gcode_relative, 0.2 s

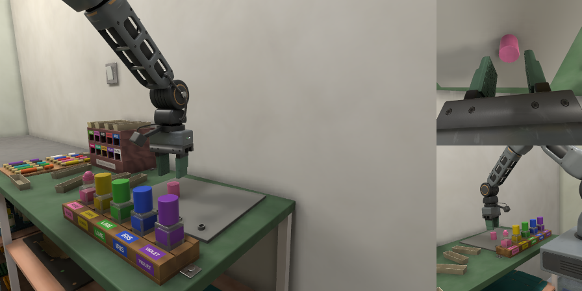R 545 51 77, 0 0 -100, -26 97 0, 42. Base. Camera 143 -418 250, 77 61 -18, 62 -78 -1

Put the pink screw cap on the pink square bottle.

G91 G1 X0.1 Y0.1 Z-13.6
